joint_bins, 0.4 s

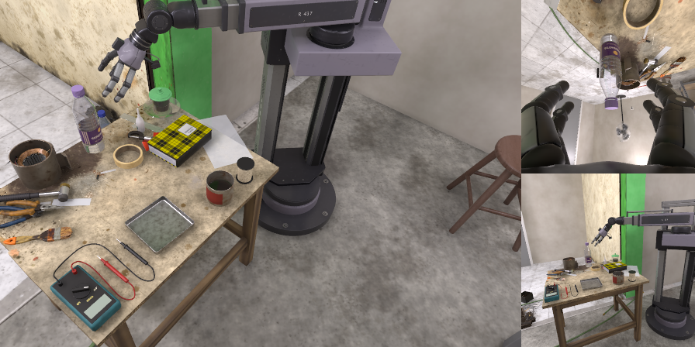R joints 79 27 51 0 -50 -90, 189 -703 239, 13 -63 -76, 98 20 0, 112, tips 18 -64 146, 18 64 147, -18 64 147, -18 -64 147. Torso joints 697. Camera 1209 -472 942, -66 17 -73, 15 98 9

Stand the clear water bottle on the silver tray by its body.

128 128 128 128 128 128 228 128 128 128 128 128 128 128 128 128 128 128 128 96
